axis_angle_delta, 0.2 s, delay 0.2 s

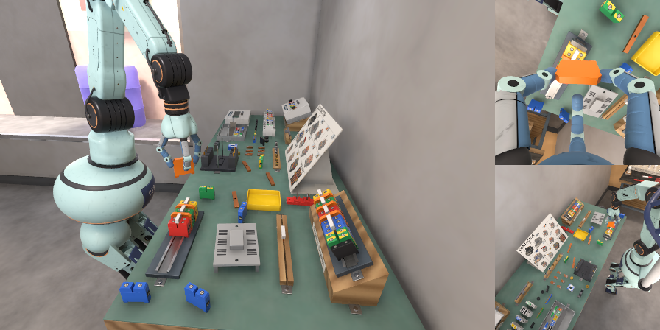R 245 -220 1027, 1 4 -100, 99 -15 1, 50, tips 0 -38 147, 32 23 146, -20 11 143. Base. Camera 369 -856 1328, 8 90 -44, 100 -8 1

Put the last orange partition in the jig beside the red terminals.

position: -2.0 -9.5 -4.0; rotation: 0.00 0.03 -1.00 21.4; gripper: 4.0; thumb: 0.0 0.5 -0.1; index: -0.2 -1.0 -0.1; middle: -0.7 0.4 0.2
base: 0.0 0.0 0.0
